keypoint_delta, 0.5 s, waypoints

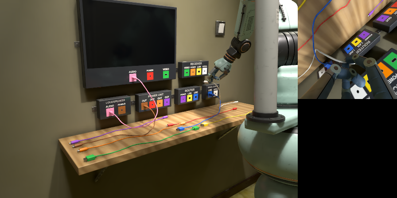R 343 183 1239, -50 81 30, -69 -58 44, 13, tips 0 28 101, 7 -1 141, -8 0 141. Base. Camera 1171, 0 22 98, 100 1 0

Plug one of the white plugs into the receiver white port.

R510456505528503528537497547t500501501i482498489m520498488 B500500500
